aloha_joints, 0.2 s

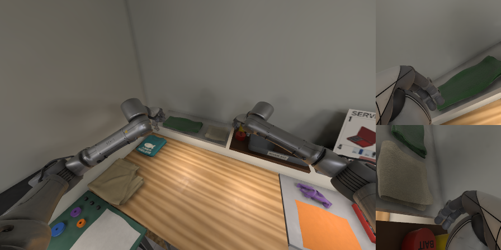R joints 58 47 -52 94 42 -67 16, 785 -228 395, 21 -31 -93, 83 56 0, 71, tips 11 7 134, 26 94 135, 7 95 135, -11 44 71. L joints 40 48 -30 120 29 -82 50, 688 245 462, 26 -2 -97, -96 8 -26, 45, tips 14 -20 134, 25 -81 135, 6 -81 135, -11 -82 132. Torso joints 925. Base. Head 8 35. Camera 145 12 861, 81 11 -58, 14 -99 0
[0.699, 0.845, -0.526, 2.103, 0.508, -1.439, 0.865, 0.43, 0.014, -0.020, 0.134, 0.025, -0.081, 0.135, 0.006, -0.081, 0.135, -0.011, -0.082, 0.132, 1.006, 0.814, -0.909, 1.646, 0.732, -1.174, 0.274, 0.69, 0.011, 0.007, 0.134, 0.026, 0.094, 0.135, 0.007, 0.095, 0.135, -0.011, 0.044, 0.071, 0.925, 0.000, 0.000, 0.000, 0.139, 0.610]

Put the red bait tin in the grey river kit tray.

[0.699, 0.845, -0.525, 2.103, 0.508, -1.438, 0.865, 0.43, 0.013, -0.020, 0.134, 0.025, -0.081, 0.135, 0.006, -0.082, 0.136, -0.011, -0.082, 0.132, 0.997, 0.807, -0.921, 1.628, 0.713, -1.147, 0.252, 0.69, 0.012, 0.007, 0.134, 0.026, 0.095, 0.135, 0.007, 0.095, 0.135, -0.011, 0.044, 0.071, 0.925, 0.000, 0.000, 0.000, 0.138, 0.612]
